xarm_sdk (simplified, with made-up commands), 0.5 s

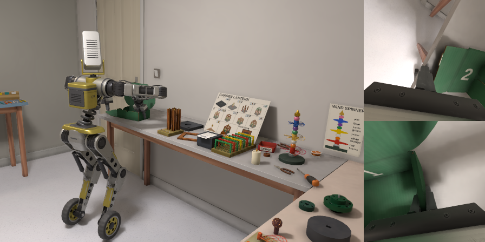R 451 -145 25, 45 -4 -89, -8 -100 0, 9. L 478 255 13, -1 -18 -98, -7 -98 18, 0. Base. Camera -1573 -1527 620, 86 44 -25, 46 -89 4
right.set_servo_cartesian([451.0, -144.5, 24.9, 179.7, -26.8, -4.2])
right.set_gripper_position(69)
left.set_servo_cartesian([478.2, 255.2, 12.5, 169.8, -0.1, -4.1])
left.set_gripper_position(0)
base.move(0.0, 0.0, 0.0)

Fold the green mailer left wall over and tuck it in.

right.set_servo_cartesian([451.5, -144.4, 18.0, 179.7, -26.7, -4.2])
right.set_gripper_position(48)
left.set_servo_cartesian([477.0, 240.8, 31.2, 160.4, -0.1, -4.1])
